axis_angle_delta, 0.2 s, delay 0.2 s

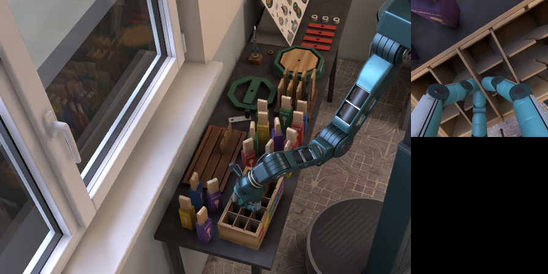R 181 518 94, 15 -3 -99, -56 -82 -6, 3, tips 0 -9 152, 11 6 154, -7 4 152. Base. Camera -586 1179 1527, 56 -39 -73, -64 -76 -9

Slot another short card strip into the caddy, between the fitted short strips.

position: 0.0 0.0 0.1; gripper: 1.5; thumb: 0.0 -0.7 0.0; index: 0.2 0.1 -0.2; middle: -0.7 0.4 0.1
base: 0.0 0.0 0.0
